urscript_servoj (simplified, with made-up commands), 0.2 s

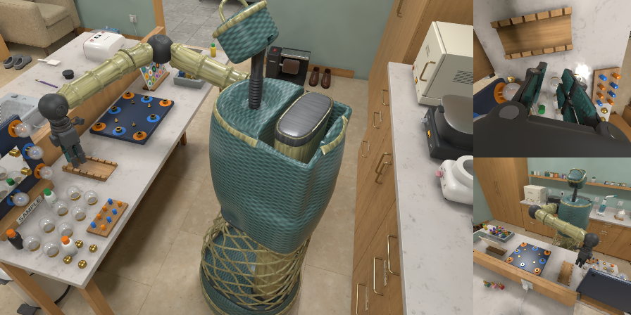R joints 106 -10 88 83 106 87 10, 576 384 142, 0 1 -100, -99 15 0, 30. Torso joints 559. Base. Camera -385 795 1015, 38 -60 -70, -84 -55 2
servoj([1.8487, -0.1670, 1.5371, 1.4486, 1.8543, 1.5167, 0.1826])
rq_move(186)
set_torso([0.559])
set_base([0.000, 0.000, 0.0000])

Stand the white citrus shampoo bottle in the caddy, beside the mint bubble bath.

servoj([1.8498, -0.1702, 1.5363, 1.4468, 1.8538, 1.5174, 0.1838])
set_base([0.000, 0.000, 0.0976])
